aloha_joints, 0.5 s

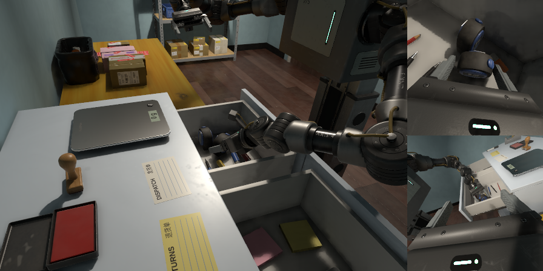R joints 55 58 -35 109 -58 39 -108, 487 -209 352, 1 96 -27, 99 -4 -13, 110. L joints 56 46 -89 113 -23 -17 -116, 480 96 47, 31 -70 -64, -91 -41 0, 86. Torso joints 711. Camera 794 767 602, -28 -77 -58, -95 33 2
[0.972, 0.796, -1.554, 1.964, -0.400, -0.294, -2.028, 0.78, 0.964, 1.006, -0.615, 1.900, -1.006, 0.675, -1.892, 1.00, 0.711]

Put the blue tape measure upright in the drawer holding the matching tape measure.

[1.135, 0.840, -1.494, 2.132, -0.578, -0.323, -1.796, 0.78, 0.964, 1.006, -0.615, 1.900, -1.006, 0.675, -1.892, 1.00, 0.711]
